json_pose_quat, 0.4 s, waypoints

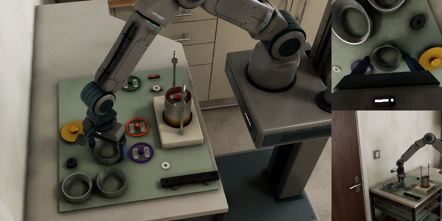R 606 153 34, 0 0 -100, 80 -60 0, 96. Base. Camera 580 893 1059, -13 -63 -76, -98 19 0
{"arm": {"position": [0.606, 0.153, 0.034], "rotation": [0.002, -0.894, -0.448, 0.001], "gripper": 0.096}, "base": [0.000, 0.000, 0.000]}

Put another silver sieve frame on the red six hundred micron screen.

{"arm": {"position": [0.607, 0.153, 0.034], "rotation": [-0.001, -0.895, -0.447, 0.000], "gripper": 0.068}}
